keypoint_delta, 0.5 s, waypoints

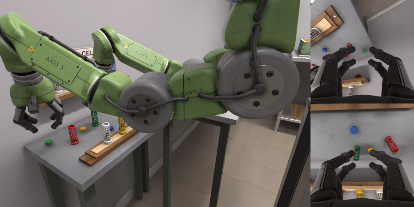R -230 270 657, -31 93 20, -54 0 -84, 35, tips 18 -25 146, 18 25 147, -18 26 147, -18 -26 146. L -327 251 474, -16 94 30, -89 0 -46, 33, tips 19 24 146, 18 -24 146, -18 -24 146, -18 24 146. Base. Camera 1191, 0 38 92, 100 1 0

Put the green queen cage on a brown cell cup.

R467519552502502493507502500t500501500i500499500m500499500r500501500 L501500500503499502495499498t500501500i500501500m500500500r500500500 B500500500
